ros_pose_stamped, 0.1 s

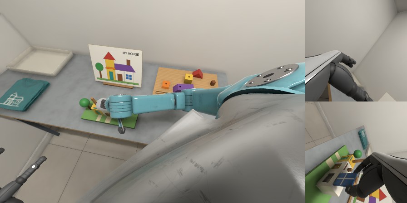R 434 -62 153, 33 -34 -88, 75 66 2, 22, tips 16 20 124, 16 71 125, 7 44 63. L 366 232 277, 69 -73 -1, -71 -66 -25, 96, tips 15 12 123, 21 -106 124, 4 -106 125. Base. Head -38 58. Camera 99 -42 642, 42 -33 -85, -62 -79 0
right_pose: {position: {x: 0.4341, y: -0.0625, z: 0.1527}, orientation: {x: 0.400, y: 0.883, z: -0.089, w: 0.227}}
right_gripper: {position: 0.0223}
right_thumb: {thumb_x: 0.0156, thumb_y: 0.0201, thumb_z: 0.1242}
right_index: {index_x: 0.0160, index_y: 0.0708, index_z: 0.1251}
right_middle: {middle_x: 0.0067, middle_y: 0.0440, middle_z: 0.0631}
left_pose: {position: {x: 0.3665, y: 0.2315, z: 0.2770}, orientation: {x: 0.610, y: -0.362, z: 0.677, w: 0.195}}
left_gripper: {position: 0.0960}
left_thumb: {thumb_x: 0.0151, thumb_y: 0.0119, thumb_z: 0.1231}
left_index: {index_x: 0.0212, index_y: -0.1056, index_z: 0.1243}
left_middle: {middle_x: 0.0041, middle_y: -0.1061, middle_z: 0.1253}
base: {forward: 0.0000, left: 0.0000, turn_left: 0.000}
head: {pan: -0.664, tilt: 1.013}

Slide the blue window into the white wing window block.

right_pose: {position: {x: 0.4341, y: -0.0625, z: 0.1487}, orientation: {x: 0.400, y: 0.883, z: -0.089, w: 0.227}}
right_gripper: {position: 0.0076}
right_thumb: {thumb_x: 0.0174, thumb_y: 0.0435, thumb_z: 0.1182}
right_index: {index_x: 0.0183, index_y: 0.0490, index_z: 0.1183}
right_middle: {middle_x: 0.0066, middle_y: 0.0440, middle_z: 0.0630}
base: {forward: 0.0001, left: 0.0001, turn_left: 0.000}
